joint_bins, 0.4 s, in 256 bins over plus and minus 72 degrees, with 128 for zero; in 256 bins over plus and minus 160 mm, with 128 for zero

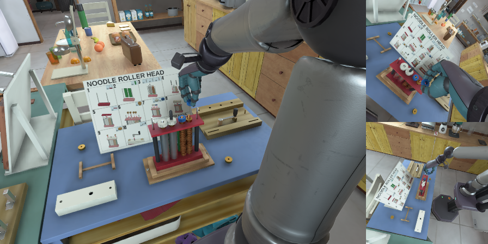R joints 79 -2 63 112 27 39 -41, 478 -45 296, -2 0 -100, 99 16 -2, 16, tips 16 32 124, 21 63 126, 4 64 125, -13 58 122, -27 60 109. Torso joints 666. Base. Camera -30 183 645, 73 -29 -61, -39 -92 -3

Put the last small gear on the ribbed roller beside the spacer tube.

128 128 128 128 128 128 128 3 128 128 128 128 128 128 128 128 128 128 128 128 128 128 128 128 140 153 122
